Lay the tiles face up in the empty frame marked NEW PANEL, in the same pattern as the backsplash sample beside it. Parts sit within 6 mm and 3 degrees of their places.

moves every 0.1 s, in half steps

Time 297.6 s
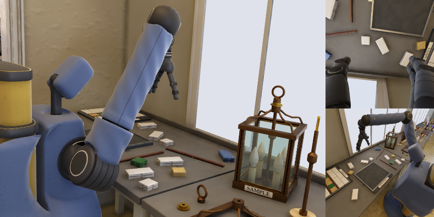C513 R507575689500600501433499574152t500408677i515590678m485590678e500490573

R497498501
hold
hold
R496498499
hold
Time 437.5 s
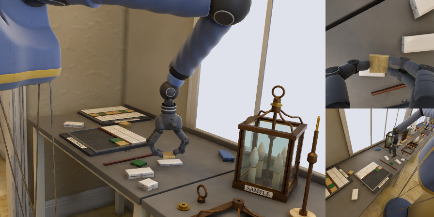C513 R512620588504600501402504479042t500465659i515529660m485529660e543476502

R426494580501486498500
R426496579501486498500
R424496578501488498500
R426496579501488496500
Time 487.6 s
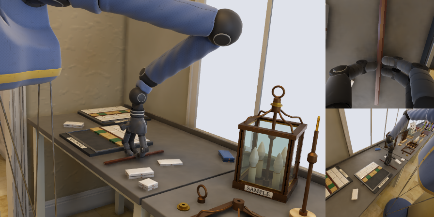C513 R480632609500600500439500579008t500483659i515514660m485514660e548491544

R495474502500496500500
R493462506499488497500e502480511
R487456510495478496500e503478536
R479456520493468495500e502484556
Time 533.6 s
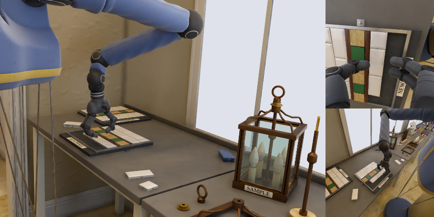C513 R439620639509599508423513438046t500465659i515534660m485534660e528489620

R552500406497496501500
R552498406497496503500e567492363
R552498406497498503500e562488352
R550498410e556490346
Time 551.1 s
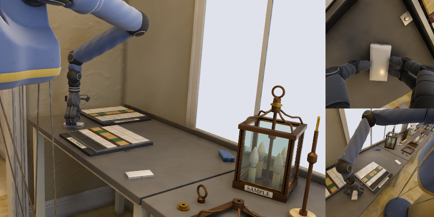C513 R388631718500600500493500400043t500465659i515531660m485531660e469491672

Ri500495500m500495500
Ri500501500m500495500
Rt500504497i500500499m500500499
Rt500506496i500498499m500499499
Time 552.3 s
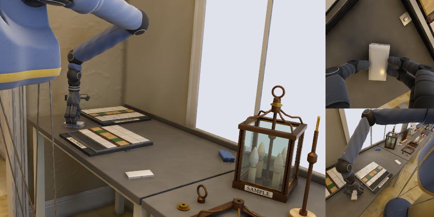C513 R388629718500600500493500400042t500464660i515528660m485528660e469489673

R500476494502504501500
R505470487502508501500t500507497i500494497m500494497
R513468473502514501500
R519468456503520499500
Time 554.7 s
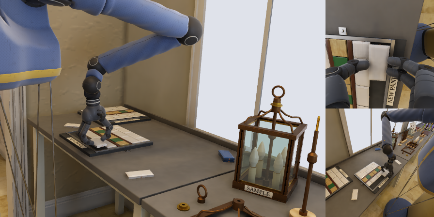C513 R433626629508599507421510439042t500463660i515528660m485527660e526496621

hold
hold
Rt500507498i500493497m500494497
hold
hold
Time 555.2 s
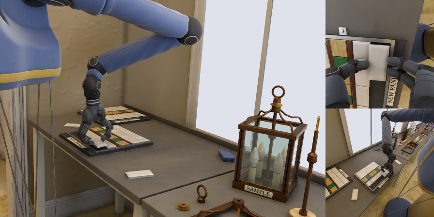C513 R433626629508599507421510439041t500463660i515527659m485527659e526496621

R496502499500502500500
R497508497
R497510497
R498506499501500498500
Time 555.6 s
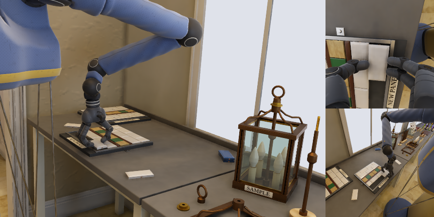C513 R433628629508599507421510440041t500463660i515527659m485527659e526497621

R498504499
hold
R497500497
R500498496
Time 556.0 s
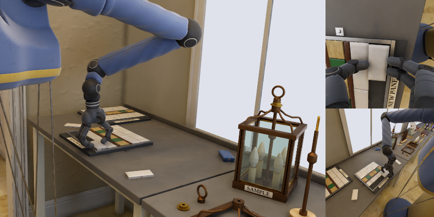C513 R434629629508599507421511440041t500463660i515527659m485527659e525498621

hold
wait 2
Rt500504499i500497499m500497499
Rt500500499i500499500m500499500
Rt500499502i500502500m500502500
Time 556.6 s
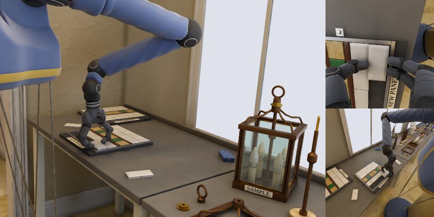C513 R434629628508599507421511440042t500463660i515527659m485527659e526498620

Rt500498503
Rt500499501i500505500m500505500
Rt500502497i500505500m500506500
Ri500505501m500505501
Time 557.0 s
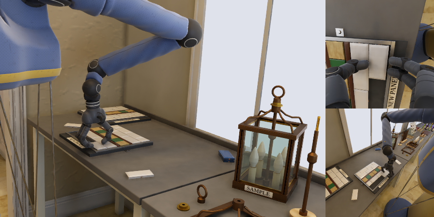C513 R434629628508599507421511440046t500462661i515531659m485531659e526498620

hold
Rt500501499
R496496499
R496492499
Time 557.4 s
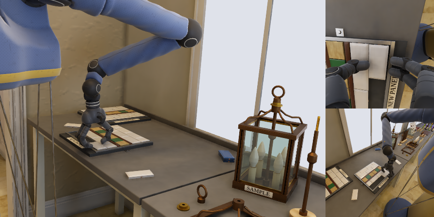C513 R434628628508599507421511440047t500464659i515534660m485534660e526498620

R498486499
R499480497500496500500
R502478494500492500500
R508476486497484501500
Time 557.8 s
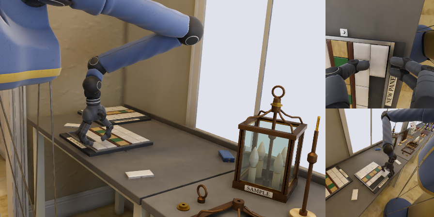C513 R434625627508599507424511436047t500464659i515534660m485534660e527496620

R516476476497472501500
R526478465499468502500e552502400
R535484454499468502500e561510371
R543488444497468501500
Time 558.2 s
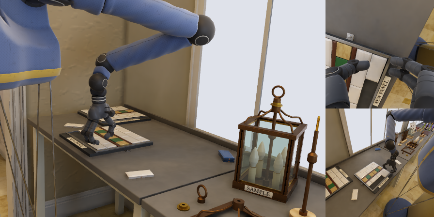C513 R441621619505600507441509420047t500464659i515534660m485534660e536495603

R547492439497468501500
R553494437497468501500
R553496435497468501500
R552496432497466501500e536474331
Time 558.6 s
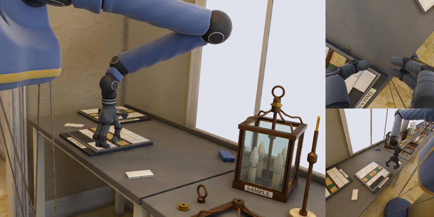C513 R453620605503600506462506408047t500464659i515534660m485534660e546491573

R553498431497466501500e523472331
R555498431497466501500e515470323
R557498432497466501500e505468324
R557498430497464501500e493462332
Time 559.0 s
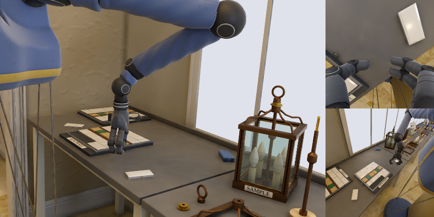C513 R466620589500600504487504401047t500464659i515534660m485534660e549485538

R557498432498464499500
R555498431498466499500
R553504431498466499500e461482347
R552508434498464499500e456486365
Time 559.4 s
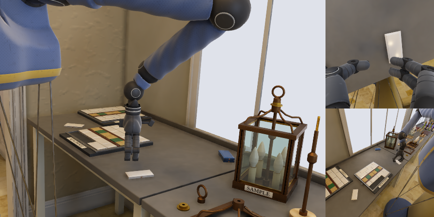C513 R479621574500600503514503401047t500464659i515534660m485534660e544479506

R545516445496464499500e464494396
R536522456496468499500
R526524467498474499500
R516520481500484500500
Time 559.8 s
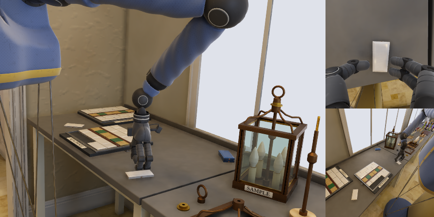C513 R487626565500600501535501406047t500464659i515534660m485534660e538478490

R506510491501492498500
hold
hold
hold
hold
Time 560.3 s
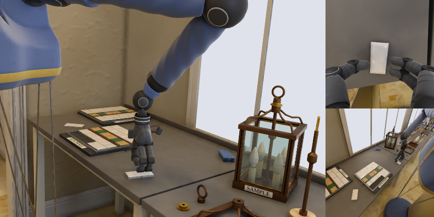C513 R487627565500600501537501407047t500464659i515534660m485534660e538478489

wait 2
R499500504t500497504i500504504m500504504
R499504504497502501500
R499510504
R499514504
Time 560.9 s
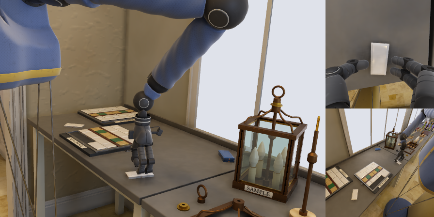C513 R487629565500600500536500407054t500461662i515538664m485538664e539479492

R499514502t500500501m500500501
R498512499
R498510499
R497506501
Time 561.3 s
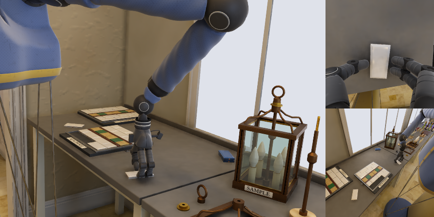C513 R488632566500600500536500407054t500461663i515538664m485538665e539480493

R496502500
hold
hold
hold
R498502499t500505495i500494496m500495495
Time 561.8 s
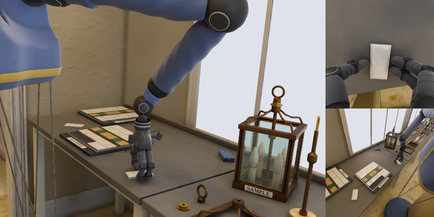C513 R487633566500600500536500407054t500461663i515538664m485538665e539481494

R496506499
Ri500495497m500495496
Ri500497499m500496499
Rt500495504i500495500m500495500
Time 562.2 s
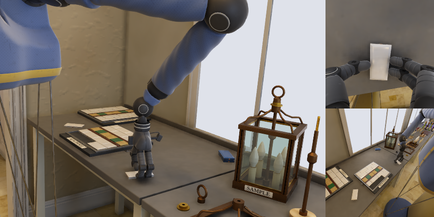C513 R487634565500600500536500407044t500466658i515532660m485532660e540481494

Rm500495500
R497498501t500498502i500500499m500499500
Rt500505497i500500499
Ri500499499
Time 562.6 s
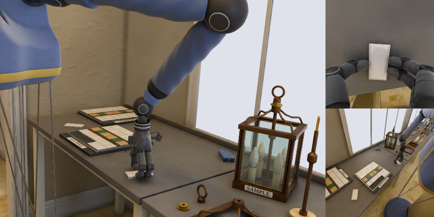C513 R487634566500600500536500407044t500463661i515530660m485529660e540481495

R498496499t500506496i500498500m500499500e496500488
R498496499t500503498e495502485
Ri500497499
R498496499t500503498m500497499
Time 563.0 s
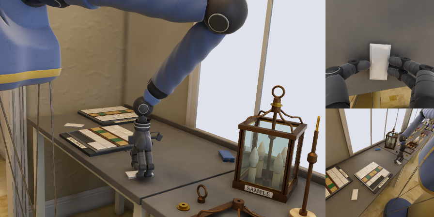C513 R487633566500600500536500407042t500465659i515530660m485530660e539482493

hold
R497494501t500504498i500496499
R496492500t500505498m500496499
R496490500i500495498
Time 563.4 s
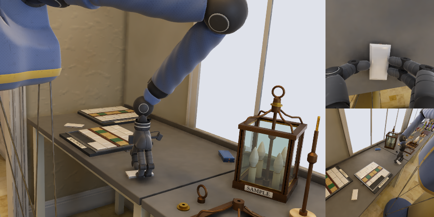C513 R487633566500600500536500407042t500465658i515530660m485530660e539481493

R496486500t500506498
R494474504500506500500i500494498m500495498
R490462509500512500500
R481456521502520501500
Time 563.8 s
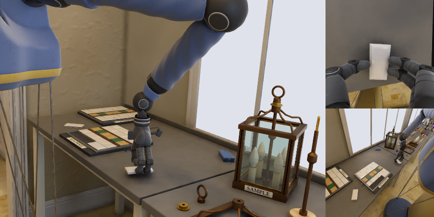C513 R486628567500600500532500405042t500465659i515530660m485530660e539480492

R470456533502528501500
R456464552503530499500
R444474566501530498500e531526590
R437484572500530500500e533530618
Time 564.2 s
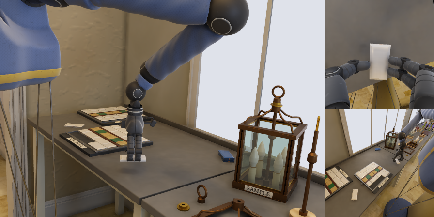C513 R478621577500600502510502401042t500465659i515530660m485529660e543483504

R436490576502530501500e530526628
R434494575502530501500e519534632
R432494574501530498500e514540641
R432496574501528498500e505540646
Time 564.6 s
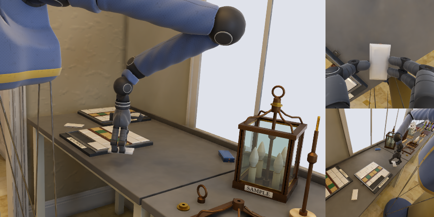C513 R464620594500600504488504401042t500465659i515530660m485530660e548491536

R433496577503528499500e496532647
R436498576503528499500e488530641
R437496574503528499500e478526638
R436496576503530499500e470524637
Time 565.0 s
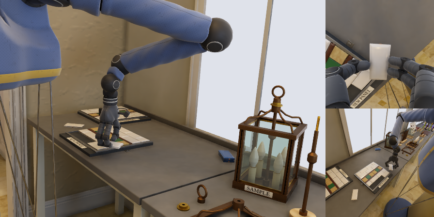C513 R450620611502600505467505406042t500465659i515530660m485529660e545499570

R433496577503530499500e459522637
R433498577501530498500e451518636
R430498580501530498500e443516634
R429498582503532497500e437516628
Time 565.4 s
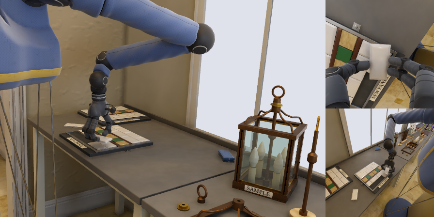C513 R436620628503600506447507416042t500465659i515530660m485529660e534503603

R430502580503532497500e436516614
R435506573503530497500e438506603
R445514562503530497500e437482602
R455518549503530499500e443464591
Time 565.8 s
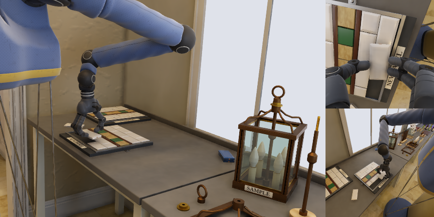C513 R423622645507600507428509431042t500465659i515530660m485529660e518504629

R470516533501522498500e463472561
R482510519500512500500e479482531
R493504506e492480514
R497500501e499478508
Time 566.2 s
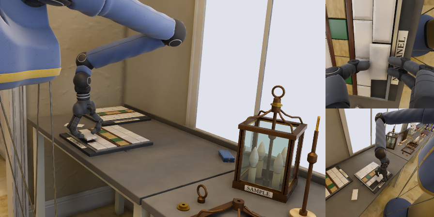C513 R419625650508599506421510440042t500465659i515530660m485529660e511498640

Re502488501
hold
hold
hold
hold
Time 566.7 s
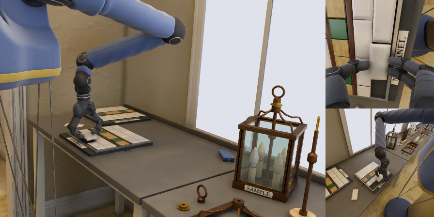C513 R419625650508600506421510439042t500465659i515530660m485529660e511497641

R496498499502502501500
R494502498
R493504497503500499500
R494506498
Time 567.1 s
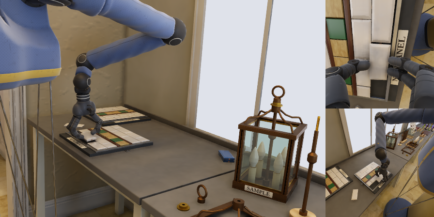C513 R418626650508599507421510440042t500465659i515530660m485529660e510498640

R496508499
R496508499
R496506499
R498504499
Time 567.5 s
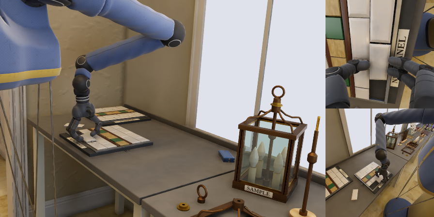C513 R418628650508599508421511440042t500465659i515530660m485529660e510500640

R499500497
R500498496
hold
hold
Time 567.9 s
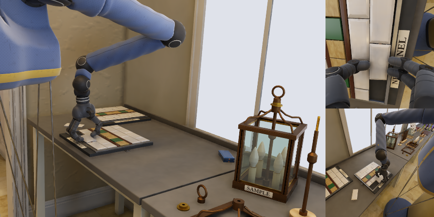C513 R418629649508599508421511440042t500465659i515530660m485529660e510500640

hold
Rt500503499i500497499m500497499
Rt500500499i500499500m500499500
Rt500499502i500502500m500502500
Rt500499501
Rt500499502i500505500m500505500
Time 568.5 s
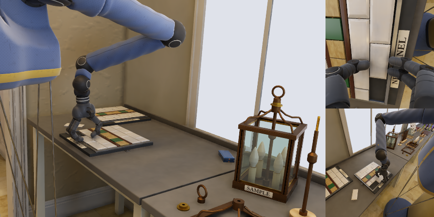C513 R418628649508599508421511440044t500464660i515531660m485531660e510500640

R498496499t500501499
R498492499
R498486499i500501500
R495480502500498500500t500500499
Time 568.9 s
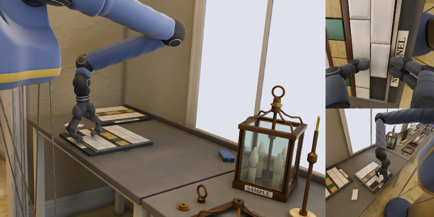C513 R418627649508599508421511440047t500465659i515534660m485534660e511499640

R493478506499494502500
R489478517499486502500
R482476534497478501500
R474478554497472501500e487472523
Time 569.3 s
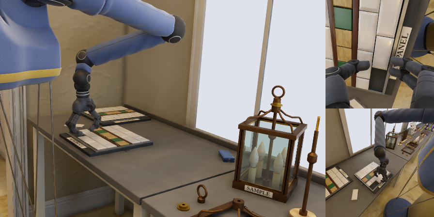C513 R416622655506600507429509430047t500465658i515534660m485534660e510495642

R466482570497470501500e477472532
R459488587497472501500e468480537
R456490597497472501500e461488539
R453494598497472503500e456486541
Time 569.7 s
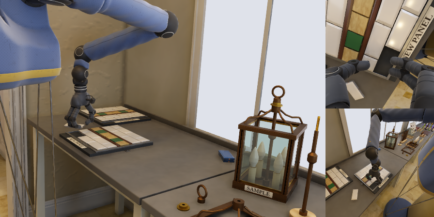C513 R407620674503600506446506416047t500465658i515534660m485534660e502490651

R452496600497472503500e454486542
R452498600497472501500
R452496601497472501500
R452498600499472502500
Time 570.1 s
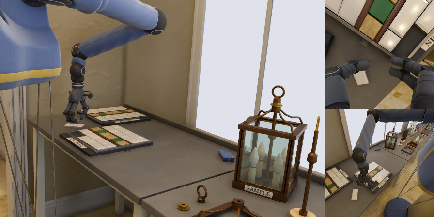C513 R397620696501600503465503406047t500465658i515534660m485534660e490488661

R456504597500472500500
R459512587498470499500
R465520574497472501500
R474522556500476500500
